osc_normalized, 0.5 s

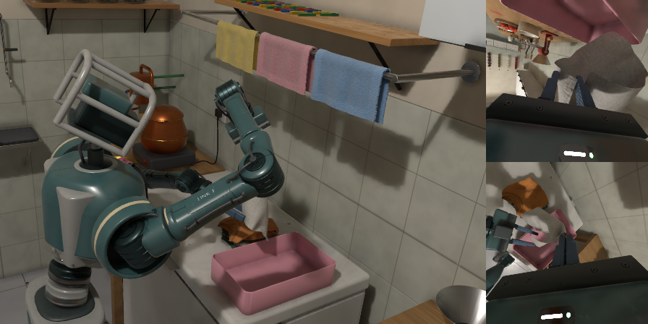R 487 -49 410, 57 0 -82, 78 -33 54, 1. L 451 -41 203, 51 -82 -26, 85 53 -1, 32. Base. Camera -287 -1135 927, 51 77 -39, 85 -52 8

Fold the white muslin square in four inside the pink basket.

[0.000, 0.000, 0.000, 0.000, 0.000, 0.000, 0.96, 0.000, 0.000, 0.000, 0.000, 0.000, 0.000, 0.57, 0.000, 0.000, 0.000]
